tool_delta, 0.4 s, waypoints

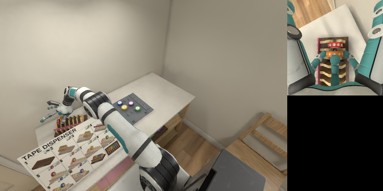R -621 723 526, -52 80 -29, 46 55 69, 98, tips 0 -119 127, 112 -37 129, 18 26 148, 12 -17 93, -32 -10 148. Base. Camera 1599, 0 68 74, 100 0 0

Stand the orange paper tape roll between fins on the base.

R496508510501500500485t500501500i500500499m493494497r500500500l509503497 B500500500
